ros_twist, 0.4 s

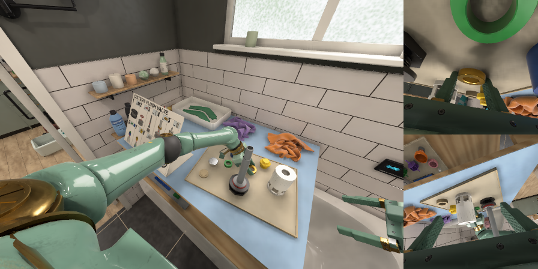R 471 -247 1016, 19 73 -66, -97 26 1, 110. L 597 33 904, 8 -65 -75, 99 12 0, 49. Base. Camera 122 42 1444, 68 38 -63, 49 -87 0

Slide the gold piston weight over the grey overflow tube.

right_twist: {linear: {x: 0.000, y: 0.000, z: 0.000}, angular: {x: 0.00, y: 0.00, z: 0.00}}
right_gripper: {position: 0.110}
left_twist: {linear: {x: 0.000, y: 0.000, z: 0.011}, angular: {x: 0.00, y: 0.00, z: 0.00}}
left_gripper: {position: 0.039}
cmd_vel: {linear: {x: 0.000, y: 0.000}, angular: {z: 0.000}}
